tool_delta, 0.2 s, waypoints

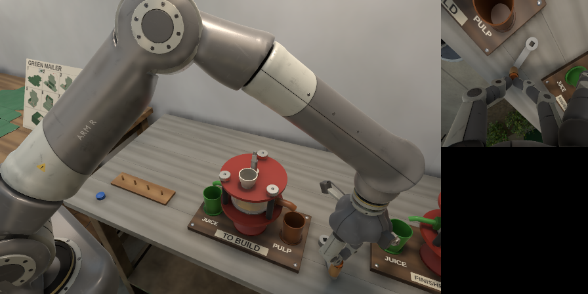R 262 565 319, 0 100 0, 91 0 42, 0, tips 0 -17 176, 30 124 157, 0 6 177, -30 125 157. Base. Camera 658, -2 61 79, 100 3 0

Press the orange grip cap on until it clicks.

R512506473499500500500t500499499i500499501m500504499r500499501 B500500500
